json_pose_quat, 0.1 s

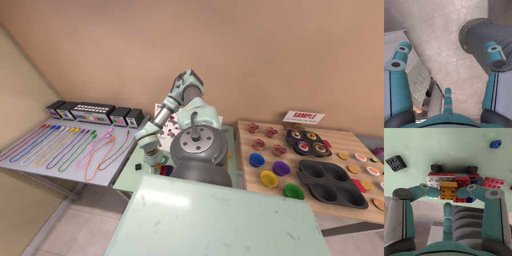R 276 -377 92, 1 1 -100, -94 34 -1, 32, tips 0 -25 133, 22 14 133, -18 10 132. L 270 408 429, 0 0 -100, 25 -97 0, 142, tips 0 82 147, 71 -41 147, -71 -41 147. Base. Head -80 45. Camera 38 -80 725, 12 -70 -71, -98 -17 0
{"right": {"position": [0.276, -0.377, 0.092], "rotation": [0.008, -0.573, 0.820, 0.001], "gripper": 0.032, "thumb": [0.000, -0.025, 0.133], "index": [0.022, 0.014, 0.133], "middle": [-0.018, 0.010, 0.132]}, "left": {"position": [0.270, 0.408, 0.429], "rotation": [0.002, -0.992, -0.129, 0.000], "gripper": 0.142, "thumb": [0.000, 0.082, 0.147], "index": [0.071, -0.041, 0.147], "middle": [-0.071, -0.041, 0.147]}, "base": [0.000, 0.000, 0.000], "head": [-1.397, 0.787]}

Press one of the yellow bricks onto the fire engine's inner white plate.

{"right": {"position": [0.278, -0.379, 0.086], "rotation": [0.014, -0.579, 0.815, 0.002], "gripper": 0.028, "thumb": [0.000, -0.023, 0.132], "index": [0.020, 0.011, 0.132]}}
